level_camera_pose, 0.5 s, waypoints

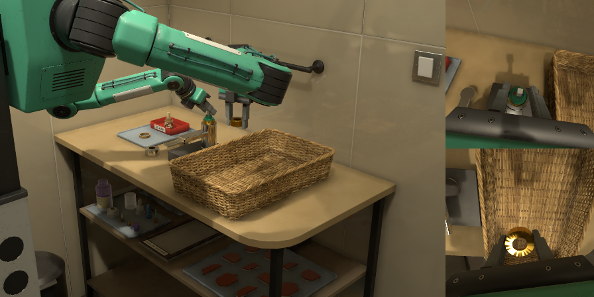R 46 567 1655, 0 100 -1, 83 0 -56, 46. L -49 590 1861, 53 69 48, 67 0 -74, 36. Base. Camera 771, 0 37 93, 100 0 0
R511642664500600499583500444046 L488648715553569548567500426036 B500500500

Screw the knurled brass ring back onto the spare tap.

R511642664500600499583500444036 L474640713553569548567500426076
